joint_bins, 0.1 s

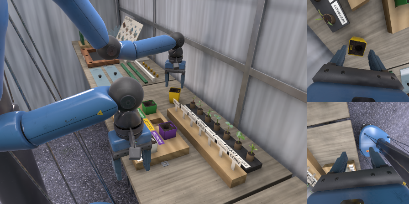R joints 2 -28 134 0 -106 -102, 260 -222 1002, 0 0 -100, -98 -17 0, 67. L joints 14 23 72 0 -95 49, 559 333 952, 0 0 -100, -89 45 0, 67. Torso joints 845. Base. Camera 218 -656 1457, 20 84 -50, 97 -23 -1

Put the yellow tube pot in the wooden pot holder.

128 128 128 128 128 128 181 128 129 127 128 128 128 181 128 128 128 128
